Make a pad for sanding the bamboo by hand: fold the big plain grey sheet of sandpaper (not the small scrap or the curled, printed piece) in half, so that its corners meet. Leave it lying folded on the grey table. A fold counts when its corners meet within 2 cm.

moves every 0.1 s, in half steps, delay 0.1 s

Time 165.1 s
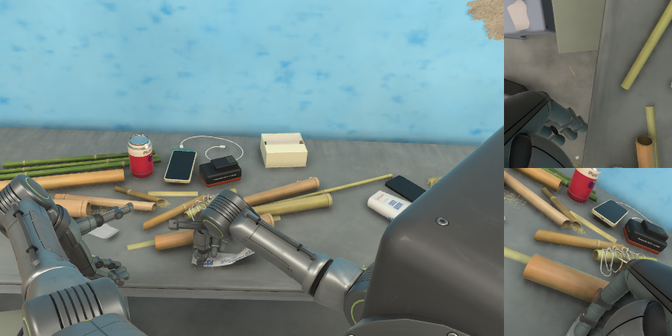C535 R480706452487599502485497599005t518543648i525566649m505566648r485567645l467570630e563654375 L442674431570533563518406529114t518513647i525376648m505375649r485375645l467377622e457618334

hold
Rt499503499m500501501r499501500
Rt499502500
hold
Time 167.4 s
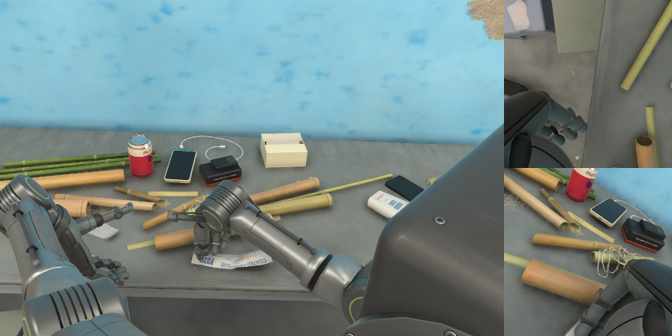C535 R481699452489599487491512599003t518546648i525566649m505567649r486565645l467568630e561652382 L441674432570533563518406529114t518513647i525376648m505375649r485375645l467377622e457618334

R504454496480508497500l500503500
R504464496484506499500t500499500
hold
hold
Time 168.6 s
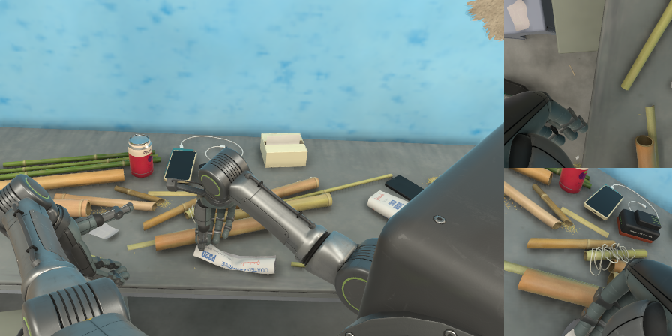C535 R482691450489597478495522597006t518544648i525568649m505568649r486568645l467571630e560650387 L441675432570533563518406529114t518513647i525376648m505375649r485375645l467377622e457618334

R545474482
R557478479496500500500
R565482479
R565486479496500498500
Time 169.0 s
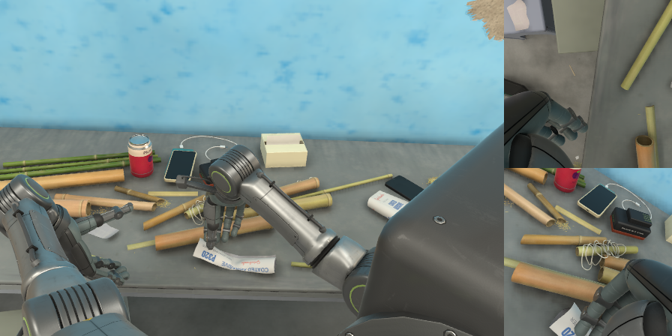C535 R489687448488597477495523597008t518543648i525569649m505568649r486569645l467572630e565653384 L441675431570533563518406529114t518513647i525376648m505375649r485375645l467377622e457618334

R559490481
R547492486
R533494489 L502498496
R520496493498500500500
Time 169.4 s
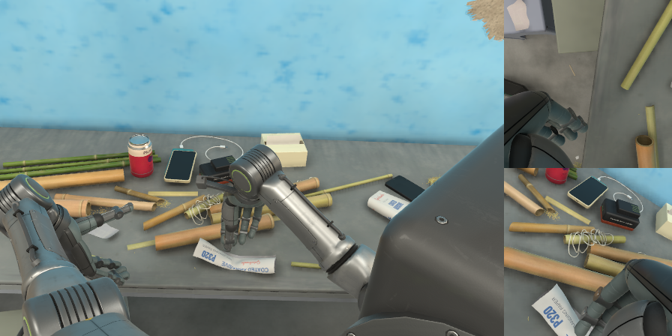C535 R498686445489596476495524597008t518543648i525569649m505568649r486569645l467572630e571656382 L442674431570533563518406529114t518513647i525376648m505375649r485375645l467377622e457618334

hold
R504498496
hold
hold
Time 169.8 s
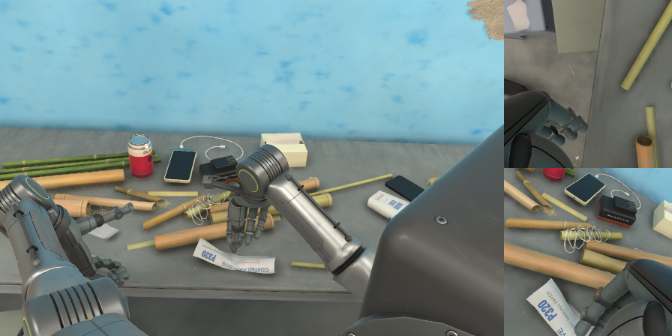C535 R499686444489596475495525597008t518543648i525569649m505568649r486569645l467572630e572656382 L441675431570533563518406529114t518513647i525376648m505375649r485375645l467377622e457618334

R494502500500502500500
R486506503498504500500t500499500i500501500m500501500r500501500l500501500
R474514507496510500500
R462522510494514500500m500502500r500501500
R455532514494516500500
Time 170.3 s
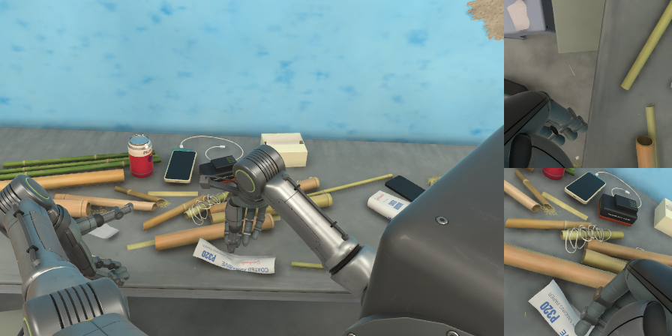C535 R496688445488596473499527596009t518542648i525569649m505569649r485570645l467573630e569655384 L442675431570533563518406529114t518513647i525376648m505375649r485375645l467377622e457618334

R453540516496516500500
R459544512496514500500
R469544511498510500500
R482542507
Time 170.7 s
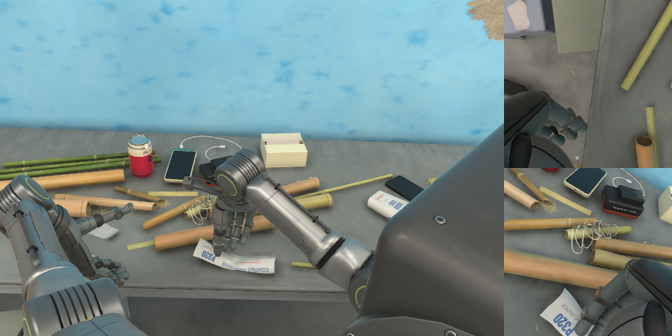C535 R489694448487595472506529595010t518542648i525569649m505570649r485570645l467573630e564652387 L441675432570533563518406529114t518513647i525376648m505375649r485375645l467377622e457618334

R490538504500504502500
R496532502
R500528500
R502520500
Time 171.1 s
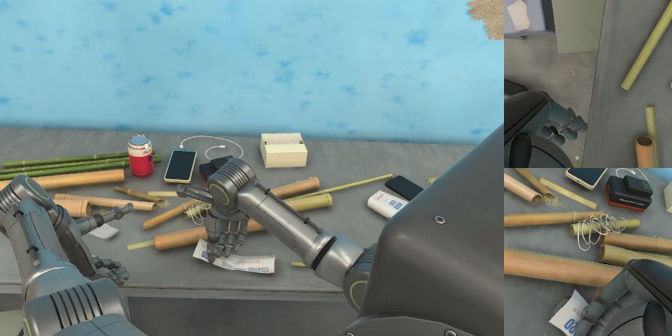C535 R487701449486595471508530595010t518542648i525569649m505570649r485570645l467573630e563651387 L441675431570533563518406529114t518513647i525376648m505375649r485375645l467377622e457618333

R502512500
hold
R500502498
R500500498
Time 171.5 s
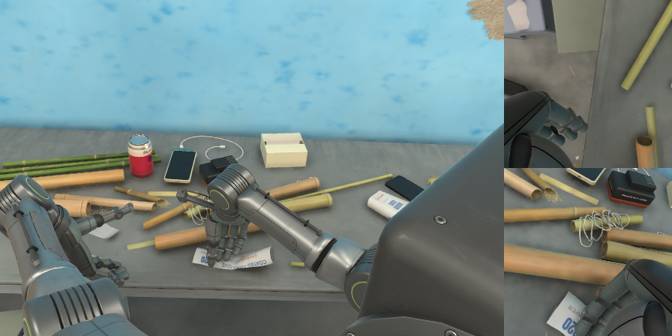C535 R487702449485595472508530595010t518542648i525569649m505570649r485570645l467573630e564652387 L441675431570533563518406529114t518513647i525376648m505375649r485375645l467377622e457618334

hold
hold
R500500498
R500504498
R502512496
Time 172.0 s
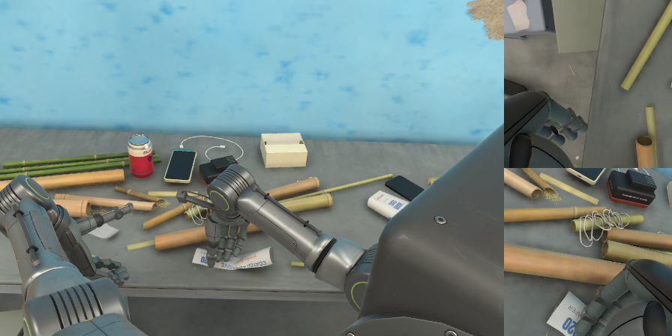C535 R487703449485595472508530595010t518542648i525569649m505570649r485570645l467573630e563651387 L441675431570533563518406529114t518513647i525376648m505375649r485375645l467377622e457618334

R502516494
R502518494r500501500
R500514494
R500506494r499501500
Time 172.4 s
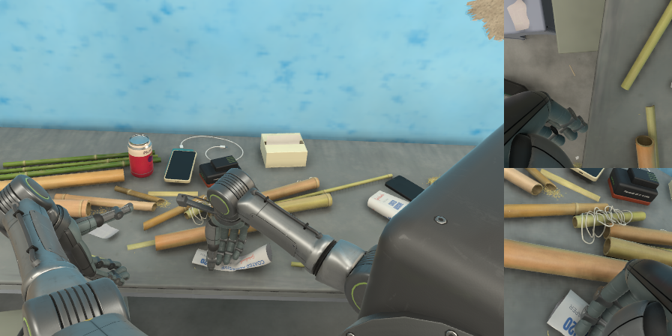C535 R487705448485595472508530595009t518542648i525569649m505569648r486569644l467573630e564652387 L442675431570533563518406529114t518513647i525376648m505375649r485375645l467377622e457618334

R500498494m500501500
R502488496r499502501
R502476496i499502500m500501501
R502460498r500502501
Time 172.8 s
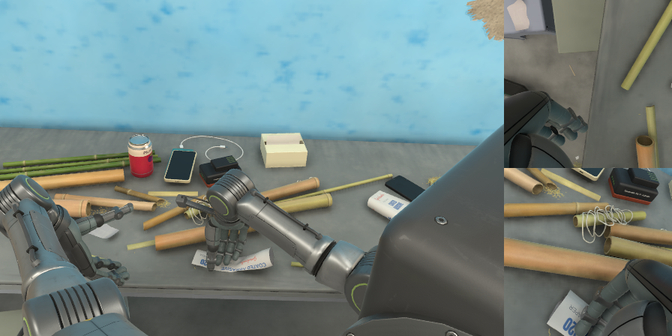C535 R487704448485595472508530595010t518542648i525570649m505570649r485571645l467573630e564652386 L441675432570533563518406529114t518513647i525376648m505375649r485375645l467377622e457618334

R504448496i500501500r500501500
R510438492
R519432489i500499500r500499500
R527434487i500499500
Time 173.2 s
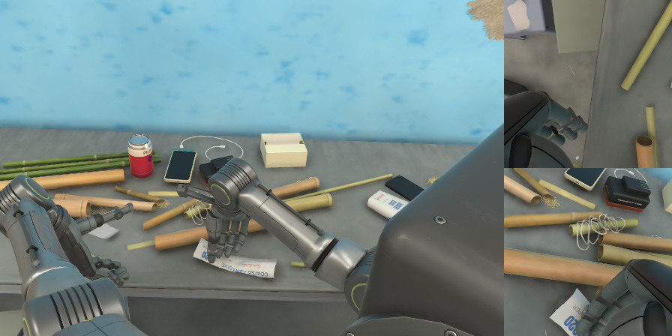C535 R489694447485595472509529595010t518542648i525570649m505570649r485571645l467573630e564652386 L441675431570533563518406529114t518513647i525376648m505375649r485375645l467377622e457618334

R533442485
R533458485
R529472487
R518484491
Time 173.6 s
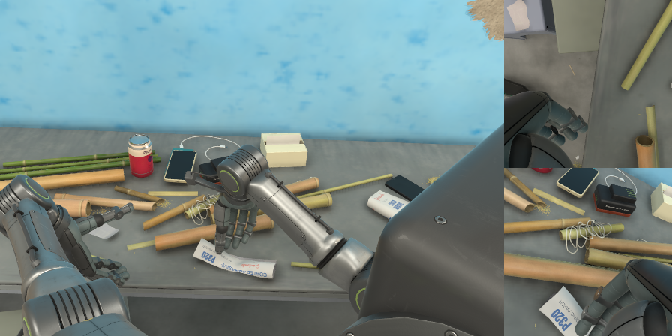C535 R494687445485595472509530595010t518542648i525570649m505570649r485571645l467573630e566653385 L442675431570533563518406529114t518513647i525376648m505375649r485375645l467377622e457618334

hold
hold
hold
hold
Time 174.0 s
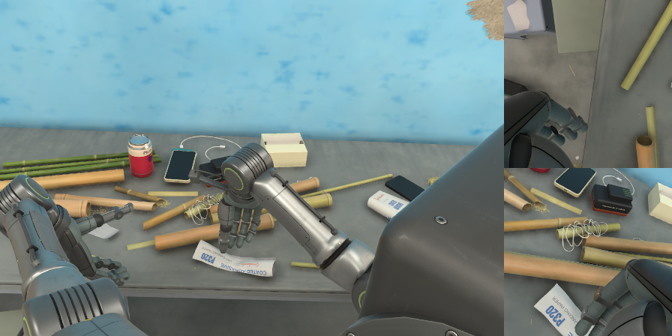C535 R494687445485595472508530595010t518542648i525570649m505570649r485571645l467573630e567654385 L441675431570533563518406529114t518513647i525376648m505375649r485375645l467377622e457618334

R508496498502498500500t500499500i500501500m500501500r500501500l500501500
R514496499502494500500t500498500l500502500
R528496499504490500500t500497500i500503500m500502500r500502500l500503500
R540494500504486500500t500499500i500501500m500501500l500501500
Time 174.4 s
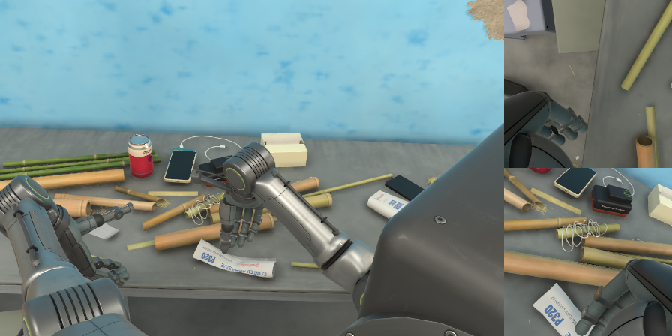C535 R496687445486595472506529596013t517540648i525571649m505571649r485572645l467574630e568654384 L441675431570533563518406529114t518513647i525376648m505375649r485375645l467377622e457618334

R552494500506482502500t500496500i500504500m500504500r500504500l500504500
R562492501508478502500t500499500i500501500m500501500r500501500l501501500
R570492501508476502500t500496500i500504500m500504500r500504500l501504500
R572490501508474502500t500499500i500501500m500501500r500501500l500501500
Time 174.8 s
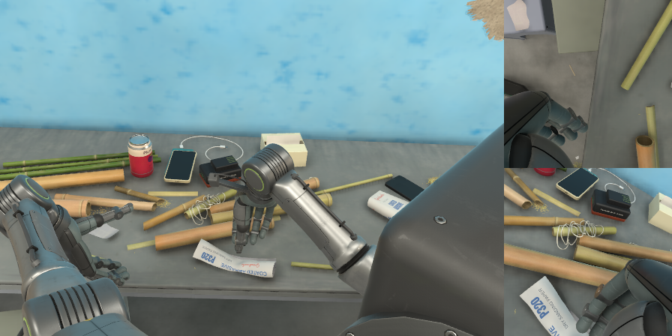C535 R506686446488596475494525597020t517537648i525574649m505575649r485575645l468578630e577657383 L442675431570533563518406529114t518513647i525376648m505375649r485375645l467377622e457618334

R572490501508474502500t501496500i500504500m500504500r500504500l500504500
R574492501508474502500t501499500i500501500m500501500r500501500l500501500
R572492499508474504500t500496500i500504500m500504500r500504499l500504500
R574490499508474504500t500499500i500501500m500501500r500501499l500501500
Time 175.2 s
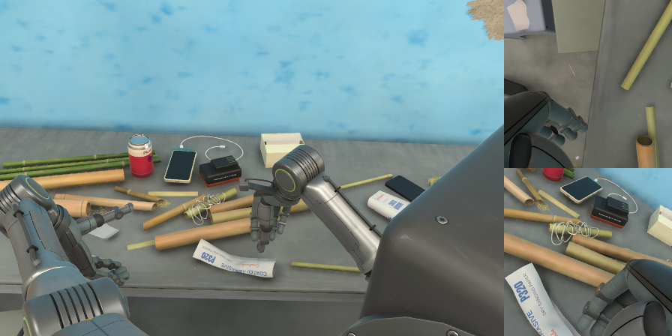C535 R516685446490597477481521596024t518535648i525577649m505577649r485578645l467580630e590660383 L442675431570533563518406529114t518513647i525376648m505375649r485375645l467377622e457618334

R574490499508474502500t500496500i500504500m500504500r500504500l500504500
R574490499508474502500t500499500i500501500m500501500r500501500l500501500
R572492499508474502500t500496500i500504500m500504500r500504500l500504500
R572492501508474502500t500499500i500501500m500501500r500501500l500501500
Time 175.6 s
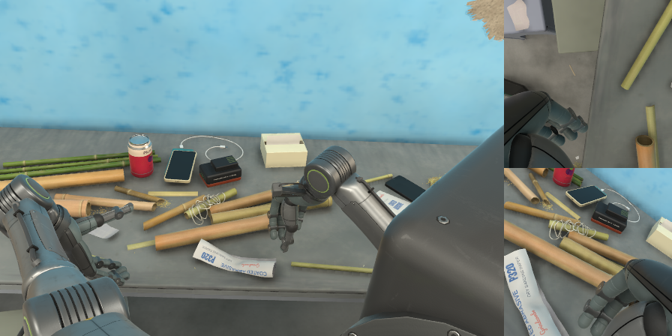C535 R529684447492598481466515593032t518531648i525581649m505581649r485581644l467584630e605661385 L442675431570533563518406529114t518513647i525376648m505375649r485375645l467377622e457618334

R574492501508474502500t500496500i500504500m500504500r500504500l500504500
R574490501508474502500t500499500i500501500m500501500r500501500l500501500
R574490499508474504500t500495500i500504500m500504500r500504500l500504500
R570490499508474504500t500499500i500501500m500501500r501501500l500501500
